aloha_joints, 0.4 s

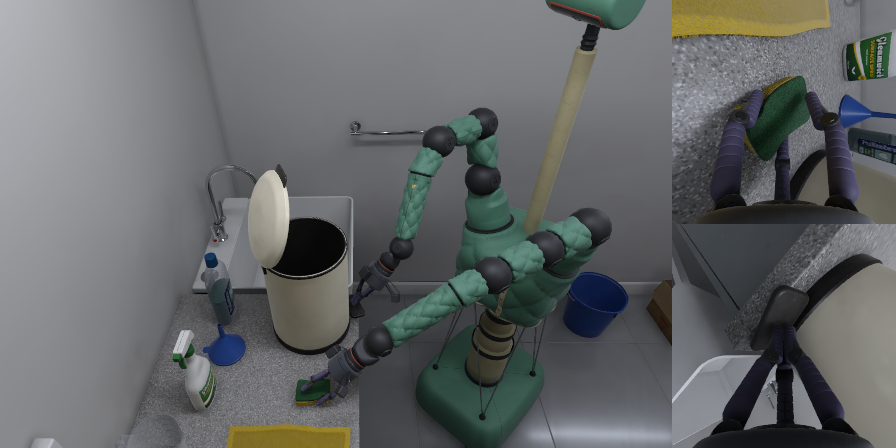R joints 8 -9 85 70 -116 27 145, 566 -267 942, 61 -24 -75, 67 66 33, 2. L joints -14 95 -11 37 -9 13 -104, 874 -123 942, 70 -36 -62, 55 -28 79, 55. Torso joints 298. Camera 1254 438 2114, -50 -57 -65, -73 68 -4
[-0.239, 1.652, -0.187, 0.654, -0.161, 0.234, -1.813, 0.54, 0.135, -0.164, 1.477, 1.222, -2.028, 0.463, 2.536, 0.02, 0.298]

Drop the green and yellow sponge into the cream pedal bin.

[-0.251, 1.570, -0.177, 0.741, -0.211, 0.222, -1.755, 0.53, 0.142, -0.142, 1.482, 1.210, -2.029, 0.460, 2.536, 0.00, 0.297]
